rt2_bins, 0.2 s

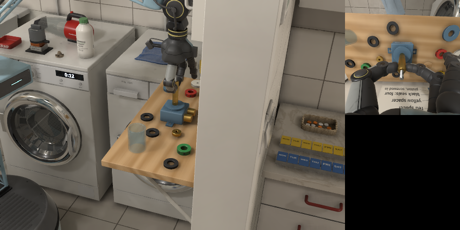R 835 232 1087, 0 0 -100, -17 98 0, 14, tips 0 -21 157, 30 107 169, 0 16 159, -30 107 171. Base. Camera 1459 -909 1799, -41 74 -53, 87 50 2

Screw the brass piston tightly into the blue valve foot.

0 128 128 128 128 128 59 255 128 128 128 128 124 130 128 128 128 128 127 128 128 128 128
